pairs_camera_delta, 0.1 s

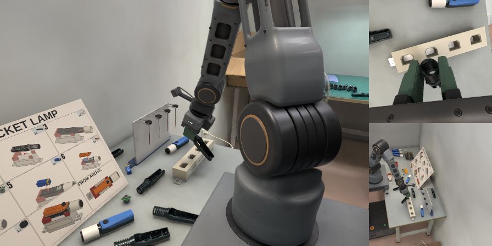R 24 27 784, -23 64 74, 53 -56 64, 25. Base. Camera 490, 0 -92 -40

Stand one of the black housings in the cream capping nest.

position x=+13 y=-20 z=+20 rotation rx=+2.9 ry=-5.0 rz=+6.5 grip=-5 | base forward=+0 left=+0 turn_left=+0.0
